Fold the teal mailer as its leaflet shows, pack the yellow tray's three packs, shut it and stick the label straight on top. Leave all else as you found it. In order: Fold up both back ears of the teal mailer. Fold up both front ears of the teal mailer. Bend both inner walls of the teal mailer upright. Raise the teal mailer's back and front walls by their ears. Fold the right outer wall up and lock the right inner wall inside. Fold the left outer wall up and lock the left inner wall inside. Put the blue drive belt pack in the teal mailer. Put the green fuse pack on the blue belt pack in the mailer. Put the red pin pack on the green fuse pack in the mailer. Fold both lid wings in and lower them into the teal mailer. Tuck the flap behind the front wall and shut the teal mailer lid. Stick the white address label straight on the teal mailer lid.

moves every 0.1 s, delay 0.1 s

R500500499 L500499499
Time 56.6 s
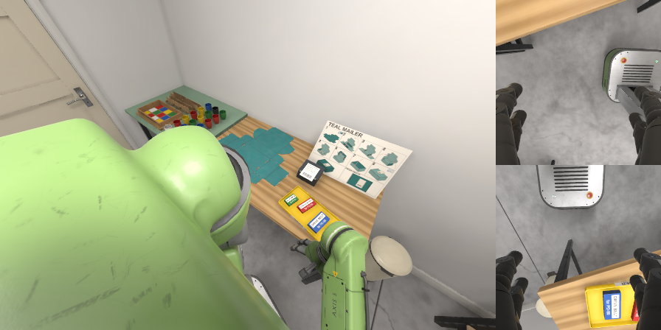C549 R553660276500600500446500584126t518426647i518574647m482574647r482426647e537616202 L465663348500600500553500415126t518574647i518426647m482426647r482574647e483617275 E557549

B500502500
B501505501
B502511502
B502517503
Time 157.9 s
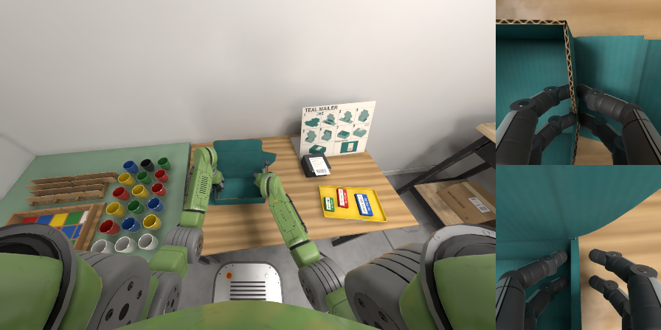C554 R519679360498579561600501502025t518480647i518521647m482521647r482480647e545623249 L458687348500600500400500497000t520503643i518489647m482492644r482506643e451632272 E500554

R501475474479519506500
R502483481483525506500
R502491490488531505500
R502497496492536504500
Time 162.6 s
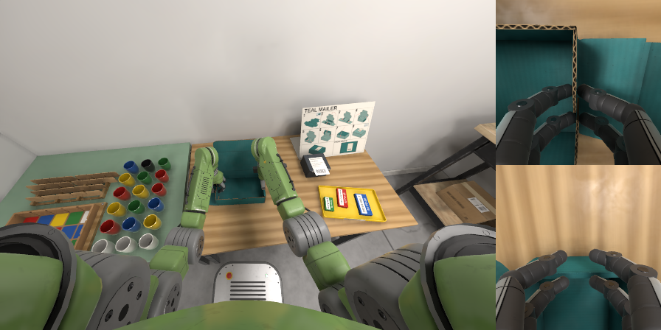C554 R522673349513599500505500400025t518480647i518521647m482521647r482480646e537614276 L459685348501600500400501496003t520506644i518486647m482490644r482509644e452632272 E500554

L499454495501510501500t499520502i500485500m500481502r500519502
L494451494502518501500t499522502i500482500m500479502r500522502
L488454494502525501500m500486501r500516501
L480464496502529501500
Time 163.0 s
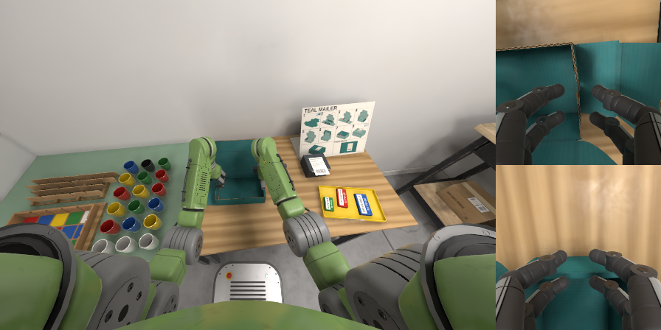C554 R521673349513599500505500400025t518480647i518521647m482521646r482479646e537614276 L459667346500600503401499510037t519526646i518473647m482473646r482526646e452627271 E500554

L473476499502532502500t500503500
R501509499r500496502 L467489500501534503500
L463497501501534503500t500501500
L462500501501534503500
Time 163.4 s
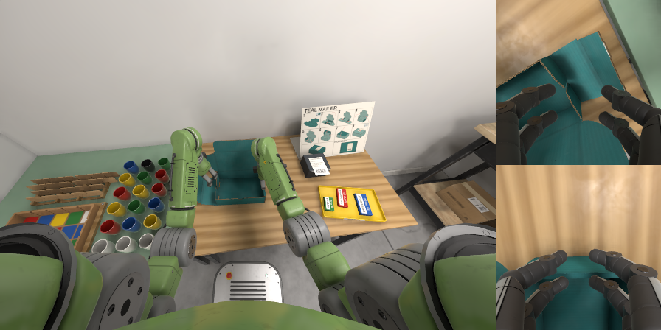C554 R522673349513599501505500400025t518480647i518521647m482520646r482479646e537614276 L448655345499600506415496553053t519534646i518465647m482466647r482535646e449620269 E500554

L462501502501534503500
L462501502502534503500
L463502502502533503500
L470509503502529503500m500499500
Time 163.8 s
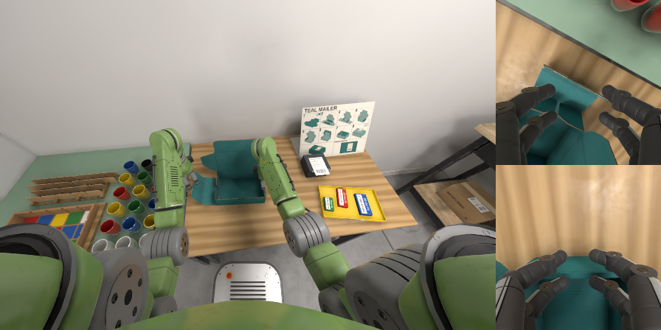C554 R522673349513599501505500400025t518480647i518521647m482521646r482480646e537614276 L432655345500600509451492587054t519535646i518465647m482466647r482535646e445618268 E500554

L478517505502523503500
L487527506503515502500e498508497
Re500500498 L495534507503508502500
L500539506504503502500
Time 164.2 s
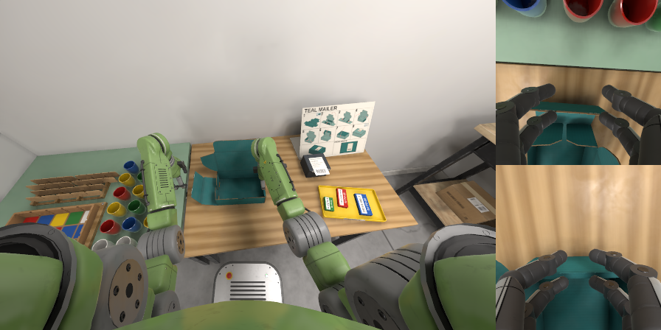C554 R522673349513599501505500400025t518480647i518521647m482521646r482480646e537614276 L422662347500599512484488598054t519535646i518465647m482465647r482535646e442619268 E500554

Rr500495502 L502541505504499501500
L503540503505497500500
L503536502505496500500
L503528500504496501500
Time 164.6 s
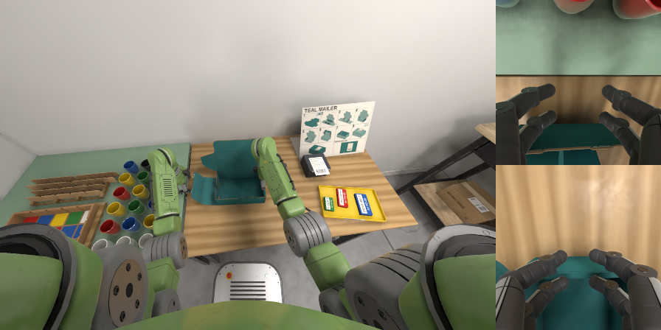C554 R522673349513599501505500400025t518480647i518521647m482521646r482480646e537613276 L422679349499599517486483598054t519535646i518465647m482465647r482535646e443626265 E500554

L502519500
L501510500
hold
hold
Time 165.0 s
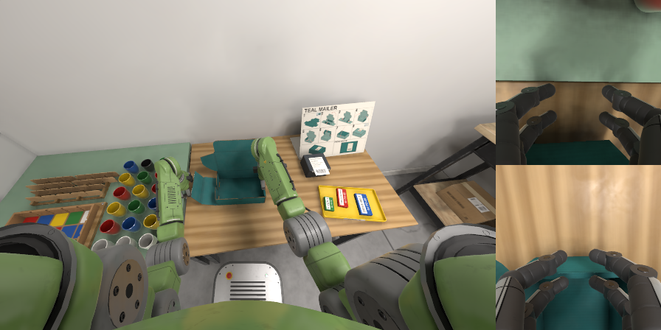C554 R522673349513599501505500400025t518480647i518521647m482521646r482480646e537613276 L422687349498598520482480596054t519535646i518465647m482465647r482535646e444629263 E500554

Rr500495503
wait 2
L501501502
Rr500494502
L501501502
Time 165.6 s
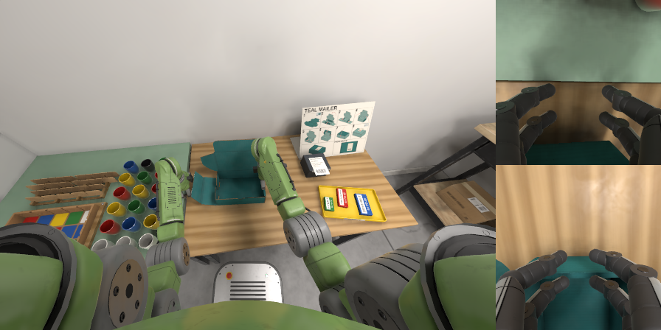C554 R522673349513599501505501400025t518480647i518521647m482521647r482480647e537613276 L422687349498598520482480596054t519535646i518465647m482465647r482535646e444629263 E500554

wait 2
Rm500496501r500493502
L501500500500499500500
Rm500496500 L504499501500498500500
Rm500496500 L508498501500497500500
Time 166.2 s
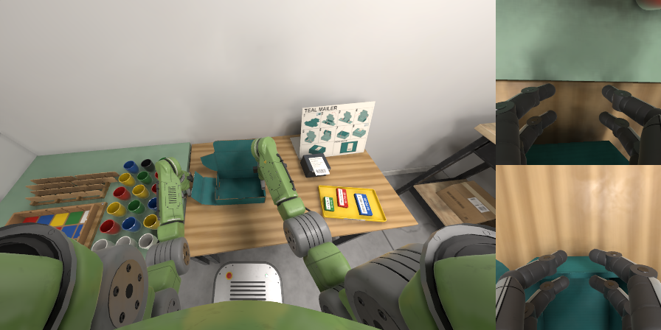C554 R522673349513599501505500400025t518480647i518521647m482520647r482480647e537613276 L423687350498598520481480596054t519535646i518465647m482465647r482535646e444629263 E500554

Rr500493501 L512497502500496500500
L514496502500495499500
L514496502500494499500
L513495502502494500500
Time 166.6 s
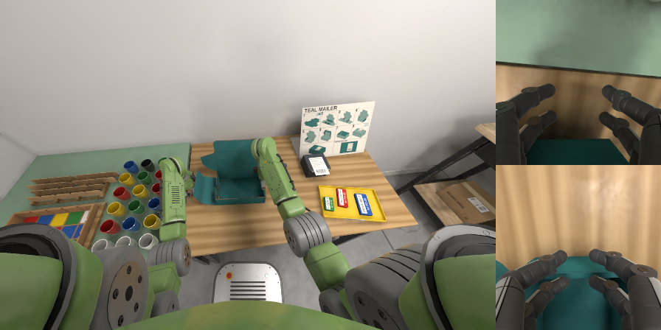C554 R522673349513599501505500400025t518480647i518521647m482520646r482479646e537613276 L427686350497598520476479595054t519535646i518465647m482465647r482535646e445629263 E500554

Rr500494502 L511493502504495501500
L509490503507496502500
L508488503510497502500
Rm500497501 L508488504513498503500
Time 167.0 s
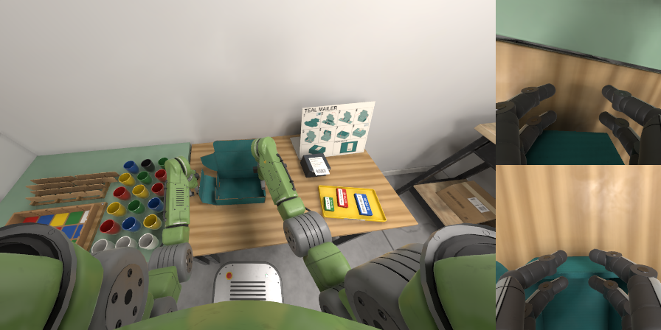C554 R522673349513599501505500400025t518480647i518521647m482520646r482479646e537613276 L431683351494596526469474591054t519535646i518465647m482465647r482535646e447630259 E500554

Rr500495502 L507488504516498504500
L509487504519499505500
Rm500498501 L512486504520500505500
L516485504519501505500
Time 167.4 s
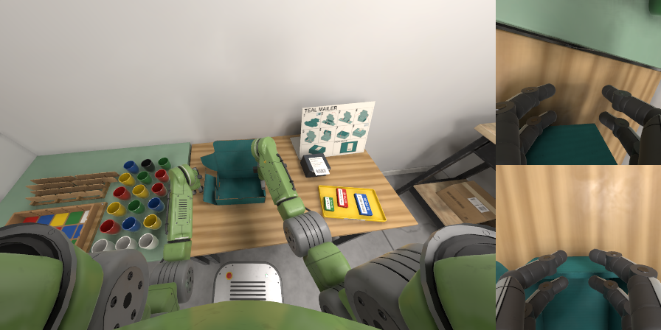C554 R522673349513599501505500400025t518480647i518521647m482520646r482479646e537613276 L434677353488588547469452582054t519535646i518465647m482465647r482535646e449632248 E500554

L519485505519502505500
L521486505518505505500m500500499
L522488505516508506500
L520493505514510507500
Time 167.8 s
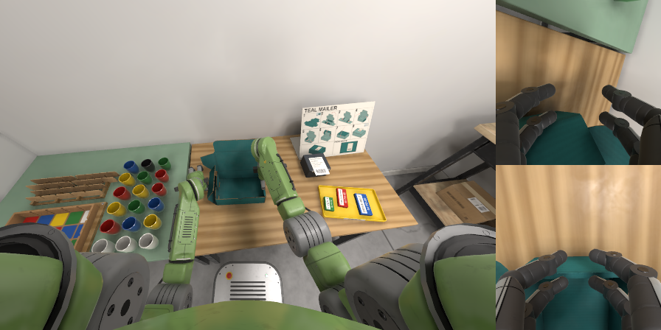C554 R522673349513599501505500400025t518480647i518521647m482520646r482479646e537613276 L442670355485571569477430567054t519535646i518465647m482465647r482535646e449634236 E500554

L515499504511512509500
L510506502508513512500
Rm500499501 L506512502506515515500m500498501
Rr500496503 L506514502505515516500m500497501
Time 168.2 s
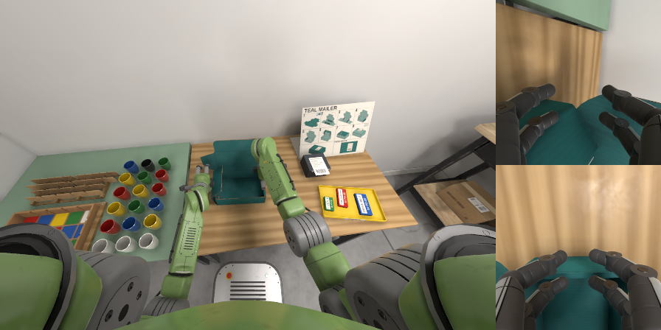C554 R522673349513599501505500400025t518480647i518521647m482520646r482479646e537613276 L448667356489557582497418557054t519535646i518465647m482468646r482535646e448635229 E500554

L510512502504514516500m500497501
L513510501502512514500
Rr500495502 L512507502501508511500
L510504502500506510500
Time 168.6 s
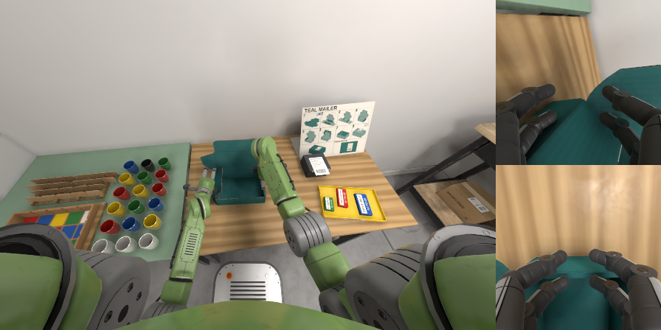C554 R522673349513599501505501400025t518480647i518521647m482521647r482480647e537613276 L452672356494551586527418550054t519535646i518465647m482464647r482535646e447635226 E500554

L510502502499507510500
L510502501499508513500
Rm500498500r500494502 L510501501499510517500
L508501501499511518500m500501500
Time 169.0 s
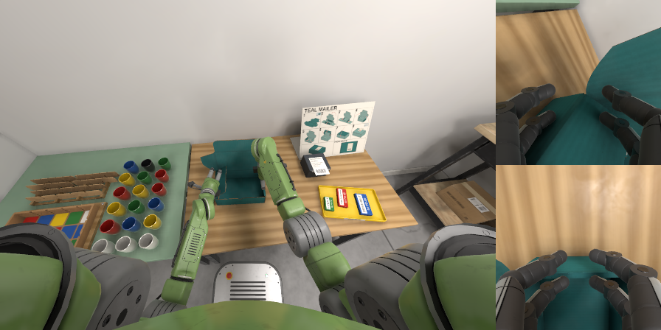C554 R522673349513599501505501400025t518480647i518521647m482521647r482480647e537613276 L456673357495550586545424547054t519535646i518465647m482464647r482535646e446635227 E500554

Rr500494501 L506500501499510514500
L504500500499506509500
L502501500500503504500
Rr500494502 L501501501500501501500
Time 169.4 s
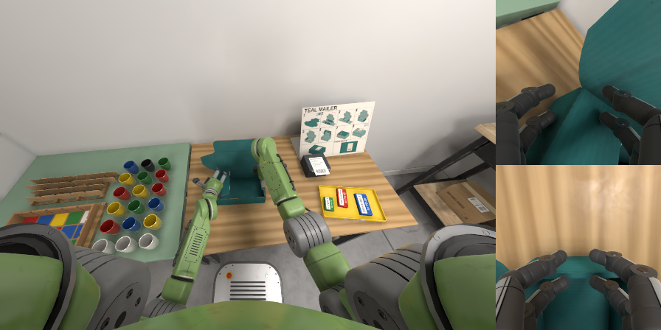C554 R522673349513599501505501400025t518480647i518521647m482521646r482480646e537613276 L459672357496550586566436540054t519535646i518465647m482464647r482535646e446635228 E500554

L500501501
hold
L500502501500501501500t500496500i500505500r500495500
Rm500498501 L501502501500502504500t500490500i500511500r500489500
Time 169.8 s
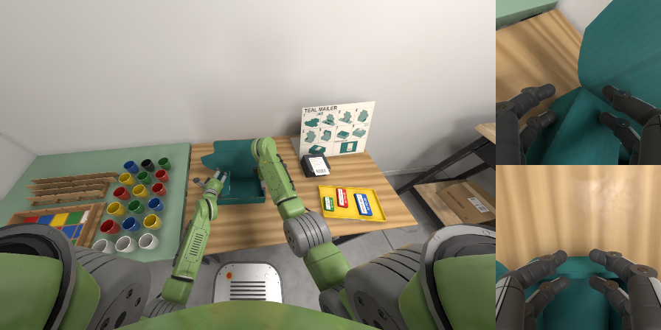C554 R522673349513599501505501400025t518480647i518521647m482521646r482479646e537613276 L459673357497550587567437539054t519535646i518465647m482464647r482535646e446635228 E500554

L501503501499504508500t500497500i500505499m500506499r500495499
L502505500499507512500t500490497i500517495m500521495r500482495
L502506500499509515500t500481492i500530487m500537487r500468487
L502506501499509516500t500471488i500539480m500544479r500457479
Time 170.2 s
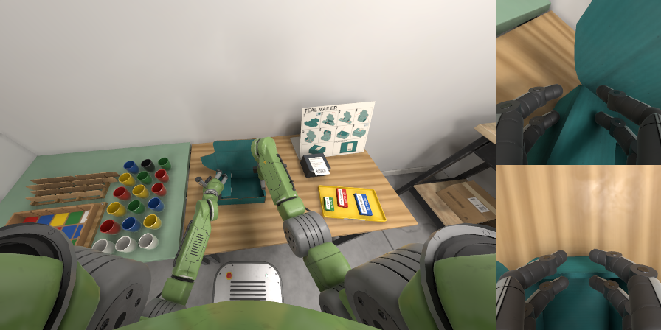C554 R522673349513599501505500400025t518480647i518521647m482521646r482479646e537613276 L460674356496550587578447534032t519526645i518478644m482472645r482526645e446635228 E500554

L503505502499509516500t500479491i500529485m500539481r500466483
L505505502499510516500t500513507i500479510m500497503r500513507
L506505501499510516500m500493505r500523511
Rm500499502 L506507502499510516500m500492505r500527510
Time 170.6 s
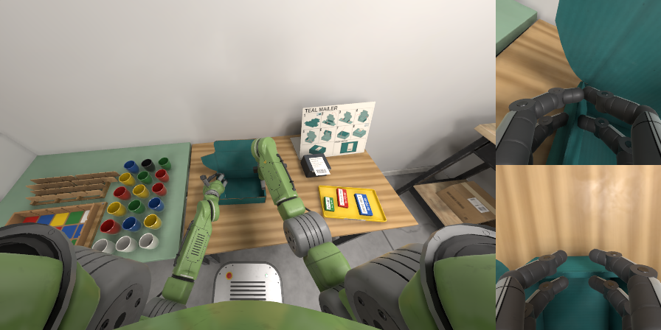C554 R522673349513599501505501400025t518480647i518521647m482520646r482479646e538613276 L460676357496550586592468522005t519514643i518493640m482480644r482510641e446635228 E500554

Rr500495503 L505508503499509516500m500494503r500520505
L504508503499509516500
L503507502499508514500r500505501
Rm500500501 L501506502500506510500m500502499r500499500
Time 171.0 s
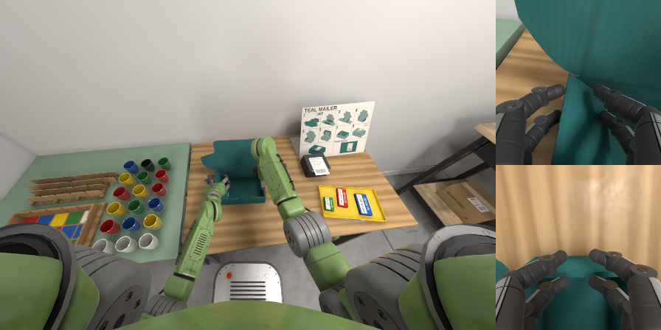C554 R521673349513599501505501400025t518480647i518521647m482520647r482479647e537613276 L462679357496550586599493508033t519524647i518476646m482472648r482536649e446635230 E500554

L500505503500504506500m500503498r500496499
L499505503499502503500r500493499
Rr500495502 L498504504497501502500m500502499r500492498
Rm500500501 L497506506494500501500r500491498
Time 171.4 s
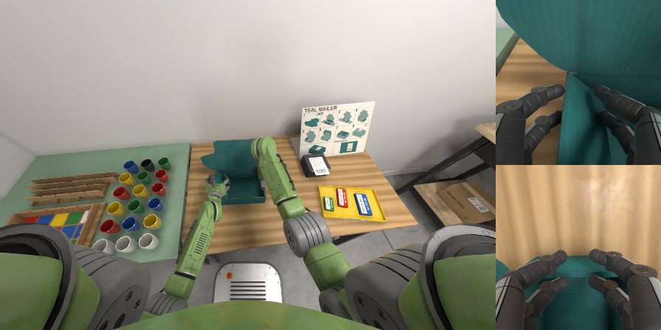C554 R521673349513599501505501400025t518480647i518521647m482520647r482480647e537613276 L462681358497551586600499504033t519524647i518475646m482475647r482534649e446635230 E500554

Rr500494501 L496508507491500500500r500490498
Rm500501501 L496509507489500500500r500489498
L496508507489500500500r500490498
Rm500501501 L497507506491500500500r500491498
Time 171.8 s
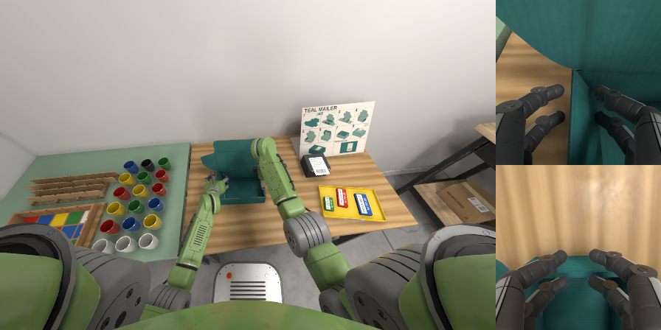C554 R521673349513599501505501400025t518480647i518521647m482520647r482479647e537613276 L460684360497561579600500504033t519524647i518475646m482476647r482528647e447634235 E500554

Rr500495502 L497506504494500500500r500491498
Rm500502501 L498505503497500500500r500491499
Lr500491499
hold
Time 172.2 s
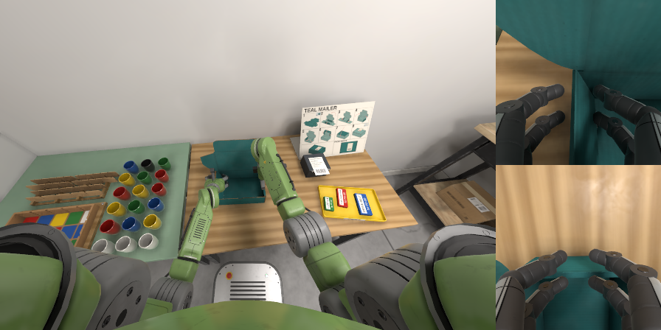C554 R521673349513599501505501400025t518480647i518521647m482520646r482479646e537613276 L460685361498567574600499504033t519524647i518475646m482476647r482526646e448634239 E500554

Rr500495502 Lr500491499
L498502501
Lt500499500m500501500r500497500
Rm500502502 L498502501501501500500t500494498i500509498m500509498r500491498
L498502501501501499500t500486495i500520493m500520493r500480493
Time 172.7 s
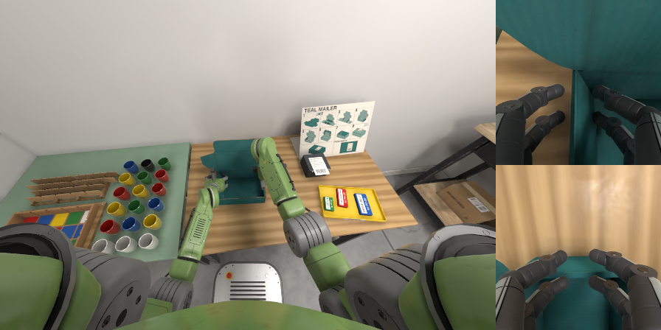C554 R521673349513599501505501400025t518480647i518521647m482520646r482479646e537613276 L460685361498567574600499504033t519524647i518475646m482476647r482525646e448634239 E500554

Rr500495502 L498502501502501498500t500479491i500530487m500530486r500469487
L498503501503501499500t500486494i500520491m500521490r500472489
L499505500504501500500t500509504i500489504m500489504r500499501
Rm500502502r500495502 L500506499504501500500t500511505i500486506m500486506r500502502
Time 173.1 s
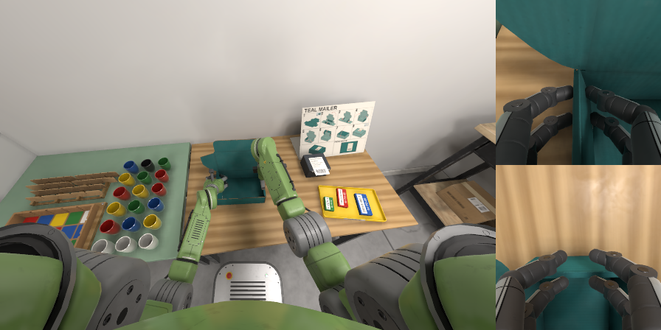C554 R521673349513599501505501400025t518480647i518521647m482520646r482480646e537613276 L460686361501565576600497502008t519513643i518489642m482489642r482520645e448634238 E500554

L500509499504500500500t500513505i500484506m500484506
L499511499504500501500t500505501i500493502m500493502
Rm500503502 L500513498504500501500t500499500i500500499m500500499r500499501
L499514498504499500500t500497499i500503499m500503499
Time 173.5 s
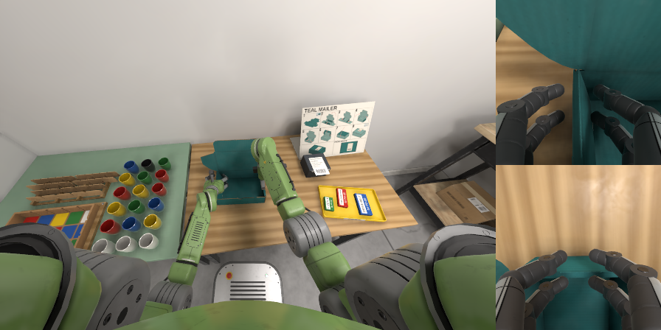C554 R521673350513599501505501400025t518480647i518521647m482520646r482479647e537613276 L460686362502562579600497500035t519525648i518475648m482474648r482523647e448635238 E500554

Lm500503499r500498500
Rm500504502r500496502
Li500501500
Lr500498499
